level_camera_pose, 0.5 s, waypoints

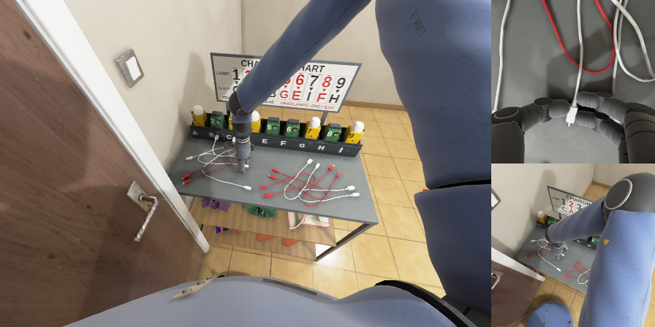R -13 707 541, 0 100 0, 12 0 99, 7, tips 0 -16 159, 15 13 161, -15 14 161. Base. Camera 710, 0 79 62, 100 0 0
R497677385500600500512500599007t500500500i500500500m500500500 B500500500

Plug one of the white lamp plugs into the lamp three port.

R497677385500600500512500599000t500515491i500486493m500487493
